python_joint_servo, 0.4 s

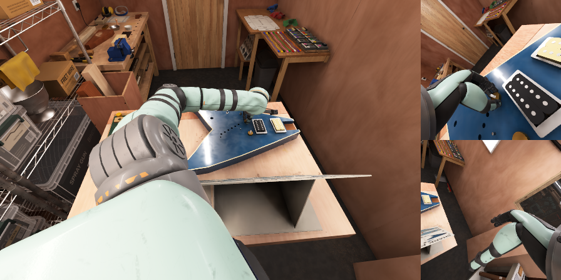R joints 147 41 -86 88 -103 109 -138, 340 38 574, 0 0 -100, 100 0 0, 81, tips 13 -10 103, 18 89 104, 3 90 105. L joints 28 65 -37 87 61 -93 118, 469 507 55, 0 0 -100, -45 -89 0, 13, tips 13 -27 104, 21 -52 106, 5 -53 105. Torso joints 434. Base. Head 60 49. Camera 32 70 604, 32 57 -75, 87 -50 0
right.servo_j([2.566, 0.722, -1.496, 1.537, -1.791, 1.899, -2.400])
right.gripper.move(0.081)
right.move_thumb(0.013, -0.010, 0.103)
right.move_index(0.018, 0.089, 0.104)
right.move_middle(0.003, 0.090, 0.105)
left.servo_j([0.485, 1.141, -0.652, 1.525, 1.058, -1.632, 2.064])
left.gripper.move(0.013)
left.move_thumb(0.013, -0.027, 0.104)
left.move_index(0.021, -0.052, 0.106)
left.move_middle(0.005, -0.053, 0.105)
torso.move(0.434)
base.move(0.000, 0.000, 0.000)
head.move(1.052, 0.850)

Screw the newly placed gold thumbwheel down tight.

right.servo_j([2.563, 0.724, -1.497, 1.537, -1.792, 1.897, -2.402])
left.servo_j([0.380, 1.325, -0.675, 1.527, 1.148, -0.859, 0.988])
left.gripper.move(0.001)
left.move_thumb(0.015, -0.045, 0.098)
left.move_index(0.019, -0.041, 0.102)
left.move_middle(0.005, -0.044, 0.101)
head.move(1.049, 0.849)
